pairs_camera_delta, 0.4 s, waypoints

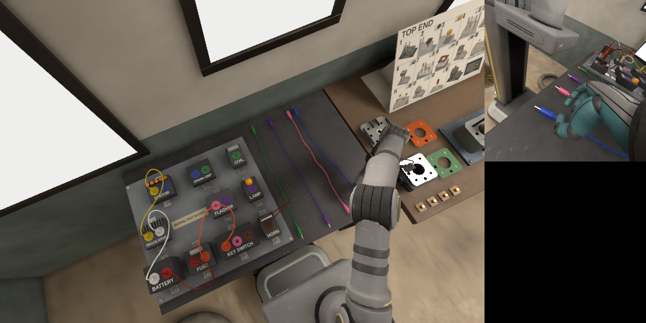R 403 106 870, 25 63 74, -86 50 -13, 10, tips 15 24 91, 15 55 92, 5 36 62. Base. Camera 901, -6 -36 -93

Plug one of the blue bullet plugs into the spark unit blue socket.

position x=+16 y=+21 z=+17 rotation rx=-0.2 ry=-1.1 rz=-2.9 grip=+1 thumb thumb_x=+0 thumb_y=+0 thumb_z=+0 index index_x=+0 index_y=+0 index_z=+0 middle middle_x=+0 middle_y=+0 middle_z=+0 | base forward=+0 left=+0 turn_left=+0.0
